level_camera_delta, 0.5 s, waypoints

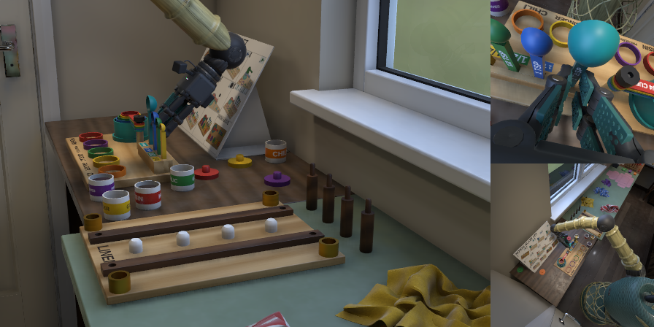R -195 402 1578, -67 71 -24, -35 -1 94, 12. Base. Camera 497, 0 30 95, 100 0 0

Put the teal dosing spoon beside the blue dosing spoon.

R500514500501500498495 B500500500
